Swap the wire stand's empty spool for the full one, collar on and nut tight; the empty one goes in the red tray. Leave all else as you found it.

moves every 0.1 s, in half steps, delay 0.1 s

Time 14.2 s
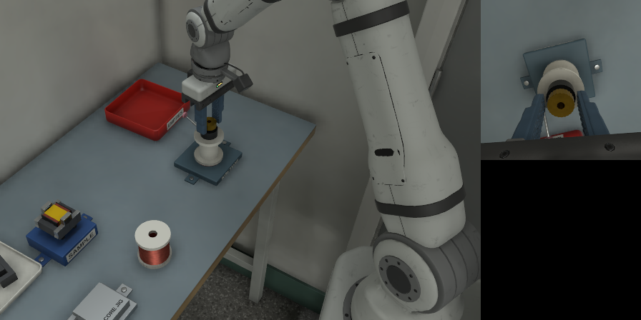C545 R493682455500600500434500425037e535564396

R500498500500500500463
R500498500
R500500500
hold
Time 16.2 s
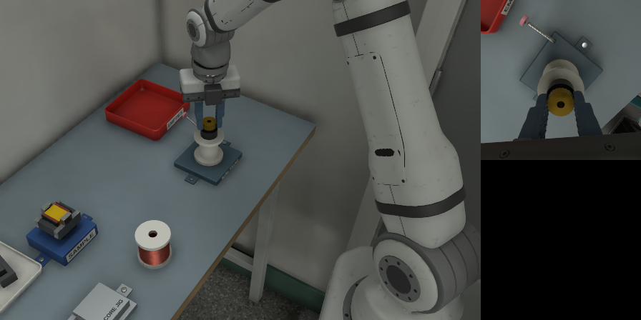C545 R493682454500600500595500532028e535563396

R500500500500384500500
R500500500500384500500
R500500500500384500500
R500500500499384498500
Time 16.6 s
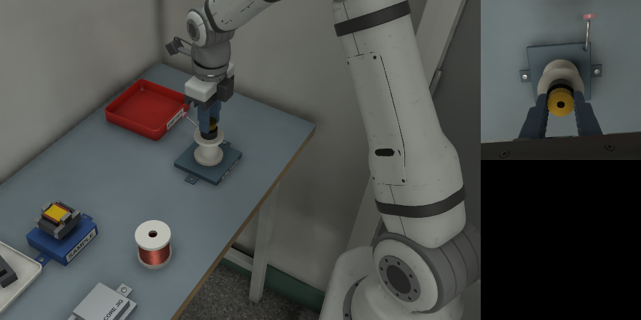C545 R493682455500600500530500595028e535563396

R500500500499386498500
R500500500500386500500
R500500500498384501500
R500500500498384501500
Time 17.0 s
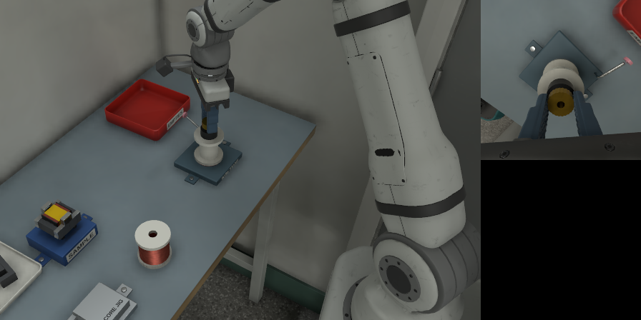C545 R493682455500600501450499587028e535563396

R500500500500384500500
R500500500499384498500
R500500500497384499500
R500500500497386499500
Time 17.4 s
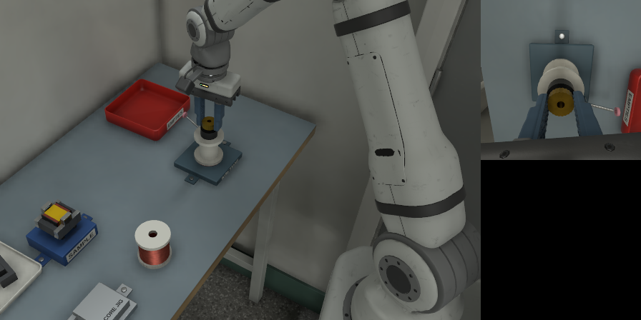C545 R493682455500600501405500531028e535563396

R500500500500394500500
R500500500500430500500
hold
hold
